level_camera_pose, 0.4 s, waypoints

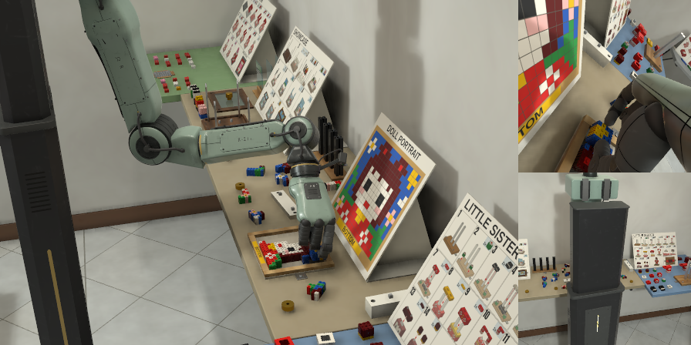R 83 906 1504, -10 99 -3, 20 -1 -98, 14, tips 22 33 129, 23 78 131, 8 54 76, -13 52 67. Base. Camera 940, -2 43 90, 100 5 0
R521727626490599497520499402014t500500500i500500500m500500500r500500500 B500500500

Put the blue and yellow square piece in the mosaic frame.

R520728627490599497520499402000t500505498i501494498
